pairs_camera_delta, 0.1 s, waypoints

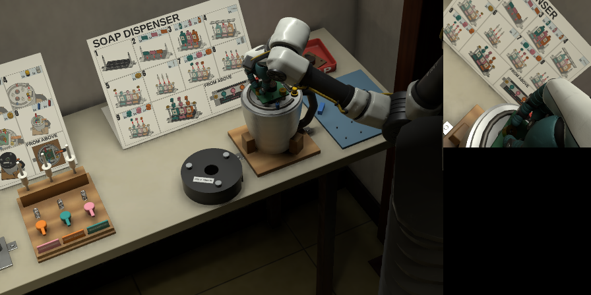R 90 -145 1775, 8 71 70, -59 -53 61, 5, tips 16 32 123, 16 61 124, 6 44 73, -10 40 65, -21 39 59. Base. Camera 2150, -7 -71 -70

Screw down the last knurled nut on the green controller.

position x=+1 y=+0 z=-1 rotation rx=-1.2 ry=-9.0 rz=-7.9 grip=+6 thumb thumb_x=+0 thumb_y=-4 thumb_z=+1 index index_x=+0 index_y=+4 index_z=+1 middle middle_x=+0 middle_y=+0 middle_z=+2 ring ring_x=+0 ring_y=+0 ring_z=+1 little little_x=+0 little_y=+0 little_z=+1 | base forward=+0 left=+0 turn_left=+0.0
